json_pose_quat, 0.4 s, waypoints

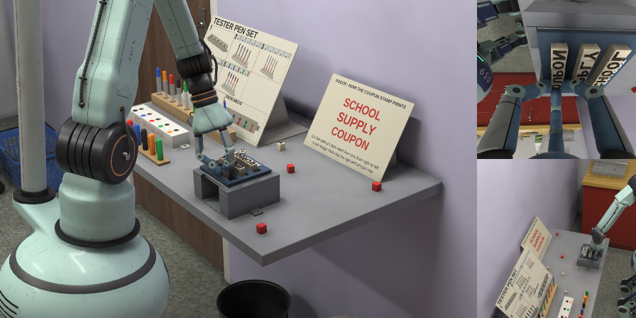R 317 80 105, 4 -38 -92, 87 -44 22, 8, tips 0 -17 146, 13 8 146, -4 1 141. Base. Camera -531 -1244 868, 50 75 -43, 82 -57 -4
{"arm": {"position": [0.317, 0.080, 0.105], "rotation": [0.178, 0.843, 0.500, -0.081], "gripper": 0.008, "thumb": [0.000, -0.017, 0.146], "index": [0.013, 0.008, 0.146], "middle": [-0.004, 0.001, 0.141]}, "base": [0.000, 0.000, 0.000]}

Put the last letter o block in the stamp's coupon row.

{"arm": {"rotation": [0.178, 0.844, 0.500, -0.081], "gripper": 0.010, "thumb": [0.000, -0.019, 0.146], "index": [0.015, 0.009, 0.146], "middle": [-0.005, 0.001, 0.141]}}
